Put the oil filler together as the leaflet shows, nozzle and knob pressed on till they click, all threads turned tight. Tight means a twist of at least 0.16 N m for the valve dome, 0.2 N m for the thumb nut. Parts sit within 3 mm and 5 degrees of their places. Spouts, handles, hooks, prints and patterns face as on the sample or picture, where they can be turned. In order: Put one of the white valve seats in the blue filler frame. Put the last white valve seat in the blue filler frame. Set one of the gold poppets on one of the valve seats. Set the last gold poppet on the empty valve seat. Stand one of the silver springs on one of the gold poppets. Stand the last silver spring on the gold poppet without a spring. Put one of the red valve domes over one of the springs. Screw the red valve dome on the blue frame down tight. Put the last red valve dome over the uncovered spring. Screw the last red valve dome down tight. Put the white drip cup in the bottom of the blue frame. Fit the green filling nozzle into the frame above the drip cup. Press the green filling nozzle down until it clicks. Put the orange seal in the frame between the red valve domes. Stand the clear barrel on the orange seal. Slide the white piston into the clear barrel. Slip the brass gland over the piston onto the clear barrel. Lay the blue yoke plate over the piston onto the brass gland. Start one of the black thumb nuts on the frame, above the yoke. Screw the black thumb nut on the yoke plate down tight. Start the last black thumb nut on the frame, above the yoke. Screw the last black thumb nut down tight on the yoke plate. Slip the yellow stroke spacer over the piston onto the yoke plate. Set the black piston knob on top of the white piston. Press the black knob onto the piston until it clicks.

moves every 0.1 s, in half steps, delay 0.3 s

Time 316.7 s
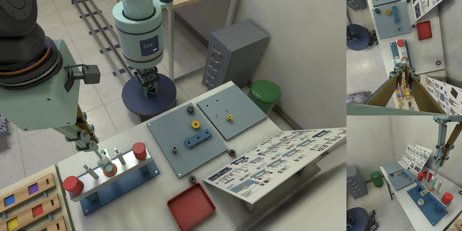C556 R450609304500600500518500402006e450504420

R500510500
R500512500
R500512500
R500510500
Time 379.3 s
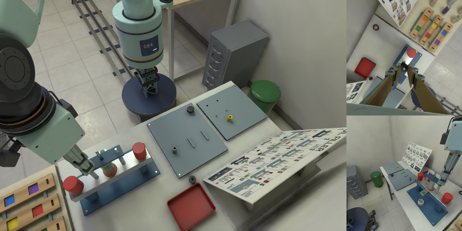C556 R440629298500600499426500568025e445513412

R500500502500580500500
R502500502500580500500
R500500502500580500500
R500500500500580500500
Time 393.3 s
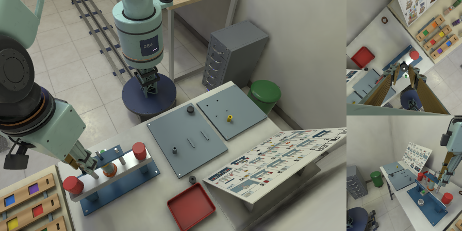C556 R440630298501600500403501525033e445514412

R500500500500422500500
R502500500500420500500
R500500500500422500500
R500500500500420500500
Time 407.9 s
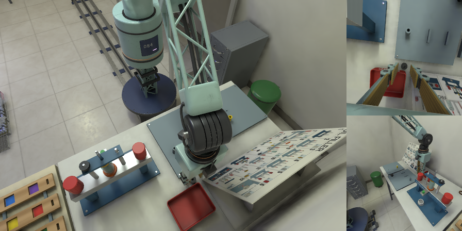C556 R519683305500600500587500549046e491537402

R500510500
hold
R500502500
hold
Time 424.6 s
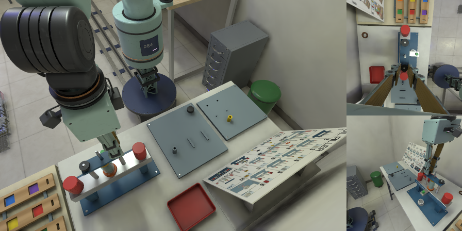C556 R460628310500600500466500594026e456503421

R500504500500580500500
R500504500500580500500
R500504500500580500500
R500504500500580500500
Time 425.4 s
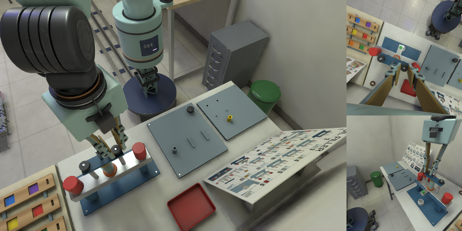C556 R460628310500600500581500558026e456503421

hold
hold
hold
R500500500
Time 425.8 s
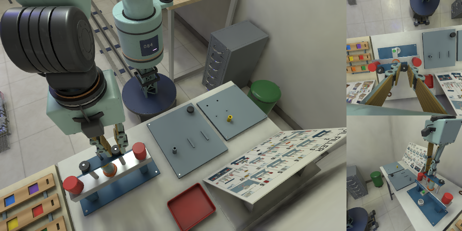C556 R460628310500600500596500526026e456503421

hold
hold
hold
R500500500500500500510
R500500500500500500507
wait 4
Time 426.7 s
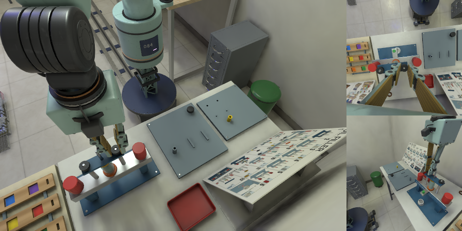C556 R460628310500600500596500526031e456503421

R500500500500488500500
R500502500500456500500
R500504500500430500500
R500504500500422500500
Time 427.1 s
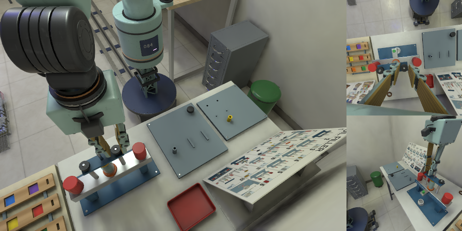C556 R460628310500600500595500530033e456503421

R500500500500420500500
R500500500500418500500
R500500500500420500500
R500500500500420500500
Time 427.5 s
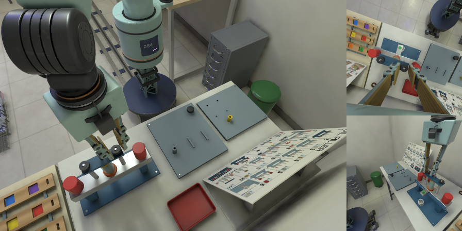C556 R460628310500600500564500577033e456503421

R500500500500420500500
R500500500500420500500
R500500500500420500500
R500500500500420500500
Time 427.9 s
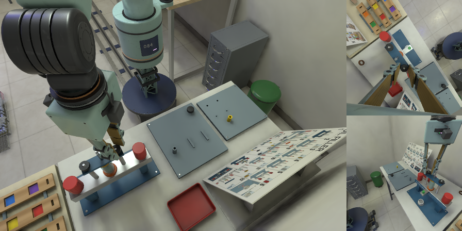C556 R460628310500600500506500600033e456503421

R500500500500420500500
R500500500500422500500
R500500500500422500500
R500500500500420500500
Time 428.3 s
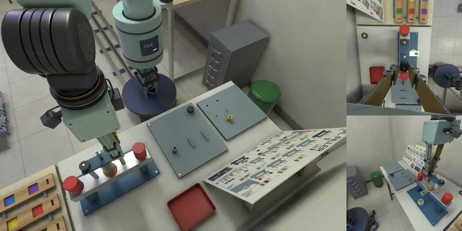C556 R460628310500600500454500589033e456503421

R500500500500418500500
R500500500500420500500
R500500500500420500500
R500500500500420500500
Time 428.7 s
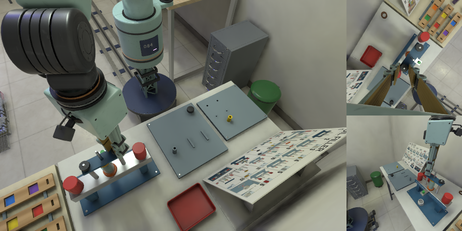C556 R460628310500600500411500545033e456503421

R500500500500422500500
R500500500500422500500
R500500500500420500500
R500500500500420500500
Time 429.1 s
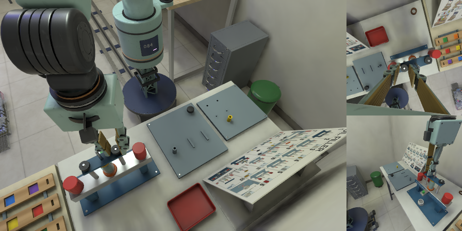C556 R460628310500600500403500477033e456503420

R500500500500420500500
R500500500500420500500
R500500500500420500500
R500500500500420500500
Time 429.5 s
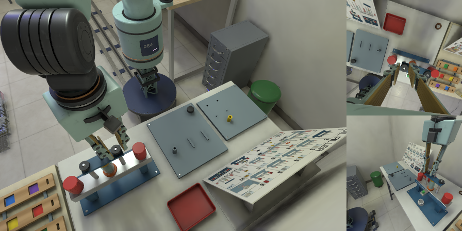C556 R460628310500600500434500425033e456504420

R500500500500420500500
R500500500498422500500
R500500500498420500500
R500500502500420500500
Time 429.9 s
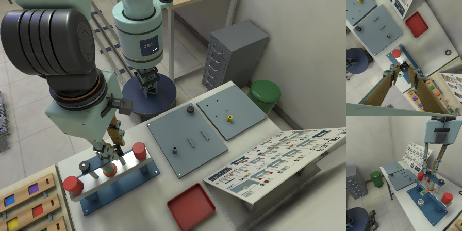C556 R460628310500600500490500400033e456504420

R500500500500420500500
R500500500500420500500
R500500500500422500500
R500500500500420500500
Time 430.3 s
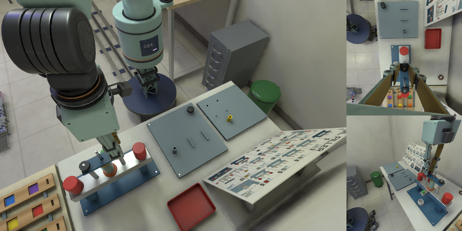C556 R460628310500600500550500414033e456503421

R500500500500420500500
R500500500500422500500
R500500500500448500500
R500500500500480500500
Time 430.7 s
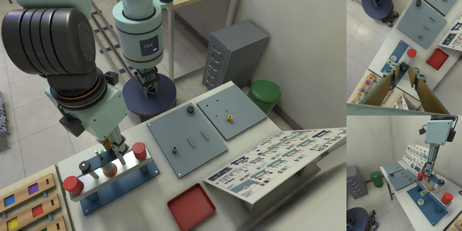C556 R460628310500600500591500459033e456503421

hold
hold
R500500500500502500485
hold
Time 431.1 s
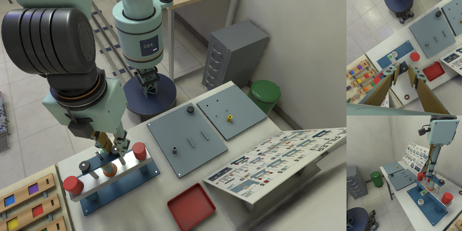C556 R460628310500600500598500482033e456503421

hold
hold
R500500500500502500500
R500500500500528500500
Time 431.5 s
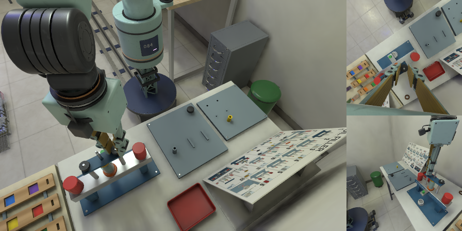C556 R460628310500600500598500481026e456503421

R500500500500560500490
R500500500500578500500
R500500500500582500500
R500500500500580500500
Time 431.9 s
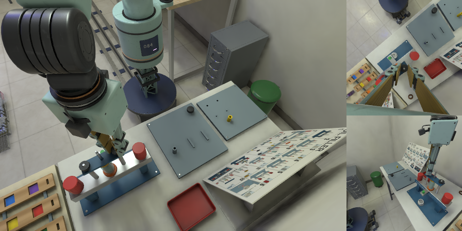C556 R460628310500600500591500459026e456503421

R500500500500580500500
R500500500500580500500
R500500500500580500500
R500500500500580500500
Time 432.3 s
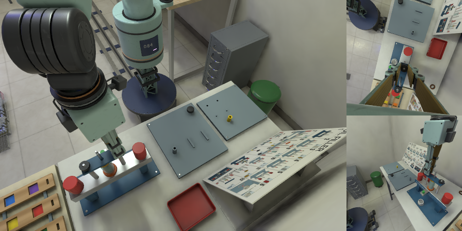C556 R460628310500600500556500417025e456503421

R500500500500580500500
R500500500500580500500
R500500500500580500500
R500500500500580500500
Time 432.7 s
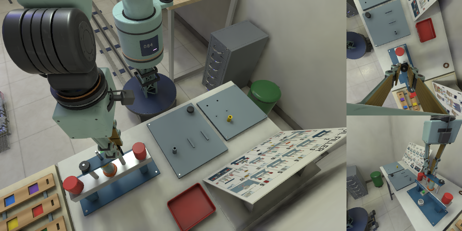C556 R460628310500600500490500400025e456503421

R500500500500580500500
R500500500500580500500
R500500500500580500500
R500500502500582500500
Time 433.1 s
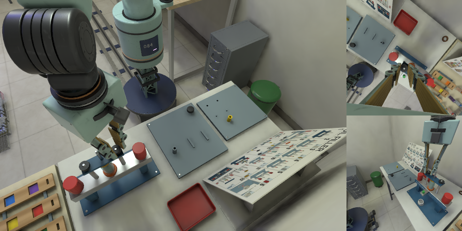C556 R460628310500600500434500425025e456503421

R500500502500582500500
R500500502500580500500
R500500502500580500500
R500500502500580500500
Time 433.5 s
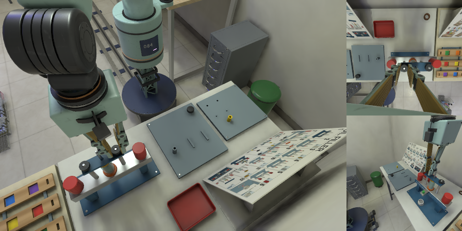C556 R460628310500600500402500478025e456503421

R500500500500580500500
R500500500500580498500
R500500502500580498500
R500500502500580500500
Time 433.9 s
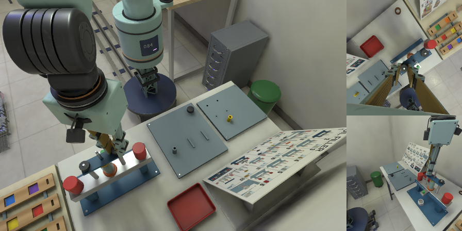C556 R460628310500600500408500539025e456503421

R500500500500580500500
R500500500500580500500
R500500500500580500500
R500500500500580500500
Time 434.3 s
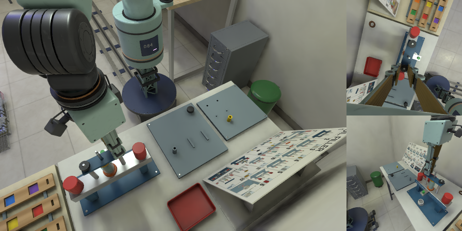C556 R459629310500600500448500585025e456503420

R500500500500580500500
R500500500500580500500
R500500500500580500500
R500500500500580500500
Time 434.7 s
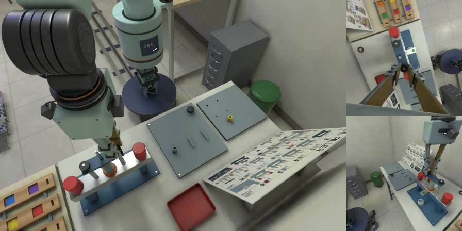C556 R459629310500600500507500600025e456503420

R500500500500580500500
R500500500500580500500
R500500500500580500500
R500500500500580500500
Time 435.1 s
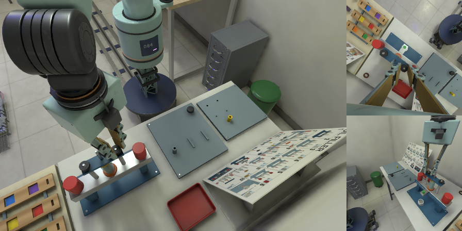C556 R459629310500600500558500582025e456503420

R500500500500568500500
R500500500500536500500
hold
hold
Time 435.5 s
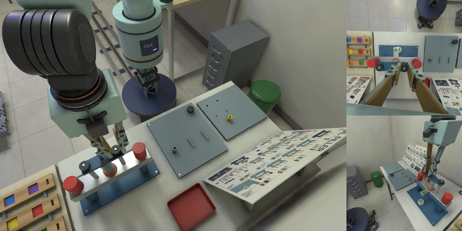C556 R460629310500600500596500528025e456503420

R500500500500500500510
R500500500500500500507
hold
hold
R500500500500498500500
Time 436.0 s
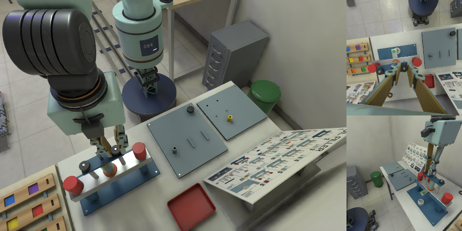C556 R460629310500600500597500525025e456503420

R500500500500472500500
R500500500500440500500
R500500500500424500500
R500500500500420500500
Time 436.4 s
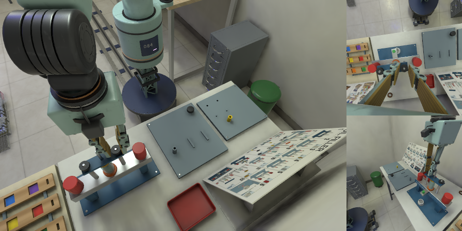C556 R460629310500600500596500528033e456503420

R500500500500418498500
R500500500500420498500
R500500500500420500500
R500500500500420500500
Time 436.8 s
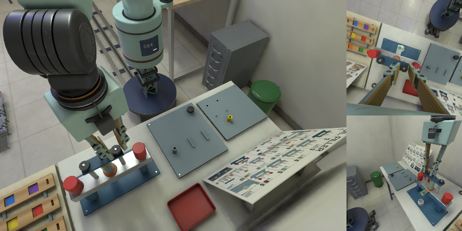C556 R460629310500600500565500576033e456503420

R500500500500420500500
R500502500500420500500
R500500500500420500500
R500500500500420500500
